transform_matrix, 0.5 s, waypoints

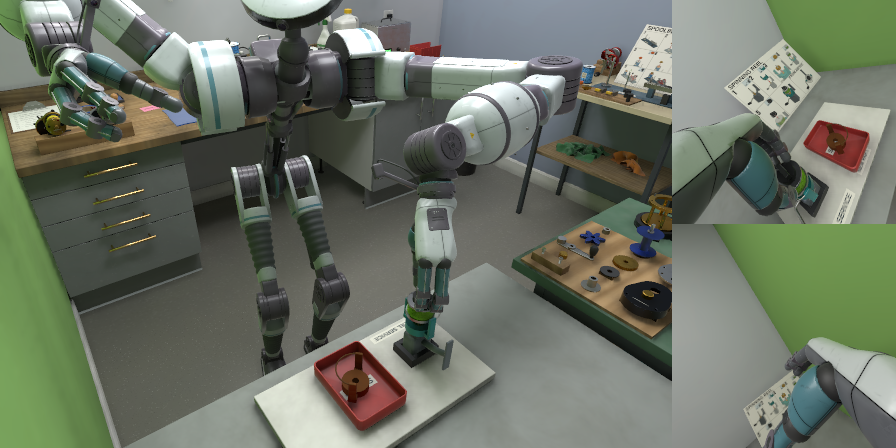R 595 -348 517, 57 73 -39, 82 -54 19, 119, tips 21 -14 152, 30 130 154, 6 130 155. L 724 49 171, -1 -1 -100, -95 30 1, 38, tips 21 -29 153, 33 -87 155, 9 -87 154. Base. Camera 1271 -335 735, -78 31 -54, 37 93 0
right matrix: 0.074 0.819 0.569 0.595 0.422 -0.543 0.726 -0.348 0.903 0.187 -0.386 0.517; gripper: 0.119; thumb: 0.021 -0.014 0.152; index: 0.030 0.130 0.154; middle: 0.006 0.130 0.155
left matrix: -0.301 -0.954 -0.014 0.724 -0.954 0.301 -0.012 0.049 0.015 0.009 -1.000 0.171; gripper: 0.038; thumb: 0.021 -0.029 0.153; index: 0.033 -0.087 0.155; middle: 0.009 -0.087 0.154
base: 0.000 0.000 0.000

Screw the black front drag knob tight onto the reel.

right matrix: 0.072 0.818 0.571 0.595 0.421 -0.543 0.726 -0.349 0.904 0.188 -0.383 0.518
left matrix: 0.494 -0.870 -0.002 0.724 -0.870 -0.494 -0.003 0.047 0.002 0.003 -1.000 0.172; gripper: 0.028; thumb: 0.021 -0.034 0.153; index: 0.033 -0.081 0.155; middle: 0.009 -0.082 0.154
